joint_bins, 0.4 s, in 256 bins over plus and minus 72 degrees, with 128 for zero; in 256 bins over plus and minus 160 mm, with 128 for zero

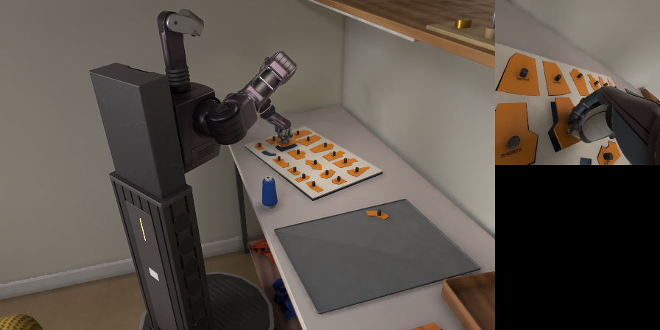R joints 106 -6 -133 84 93 -81 150, 503 0 47, 0 -1 -100, 41 -91 1, 3, tips 12 32 104, 20 48 105, 5 48 105, -9 36 47, -18 36 43. Torso joints 569. Base. Camera -646 -954 782, 61 62 -49, 68 -73 -8

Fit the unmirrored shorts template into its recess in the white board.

127 126 127 127 127 128 130 0 128 128 128 128 128 128 128 128 128 128 128 128 128 128 128 128 128 128 128
